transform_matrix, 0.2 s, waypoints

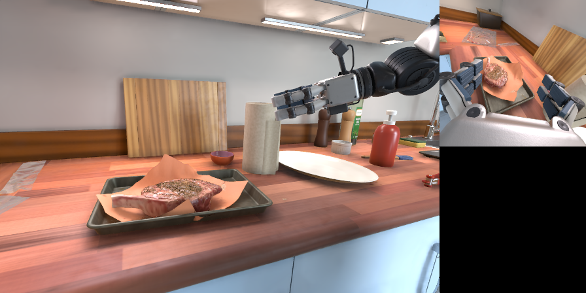R 595 256 255, 68 66 -30, 71 -71 5, 120. Camera 201 629 285, 84 -49 -24, -50 -87 3
matrix: 0.183 0.707 0.683 0.595 0.245 -0.706 0.665 0.256 0.952 0.046 -0.302 0.255; gripper: 0.120

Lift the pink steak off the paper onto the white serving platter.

matrix: 0.214 0.739 0.639 0.619 0.283 -0.673 0.683 0.310 0.935 0.035 -0.353 0.248; gripper: 0.111
